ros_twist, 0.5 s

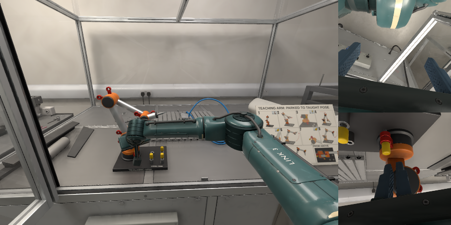R 668 -115 123, 72 -2 -69, -6 99 -9, 7. L 152 209 419, 1 11 -99, 11 99 11, 110. Base. Head -24 19. Camera 114 -39 463, 86 -39 -32, -41 -91 0

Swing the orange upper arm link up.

right_twist: {linear: {x: 0.025, y: 0.107, z: 0.125}, angular: {x: -0.45, y: -0.51, z: -0.03}}
right_gripper: {position: 0.000}
left_twist: {linear: {x: 0.000, y: 0.000, z: 0.000}, angular: {x: 0.00, y: 0.00, z: 0.00}}
left_gripper: {position: 0.110}
cmd_vel: {linear: {x: 0.000, y: 0.000}, angular: {z: 0.000}}
head: {pan: 0.00, tilt: 0.00}
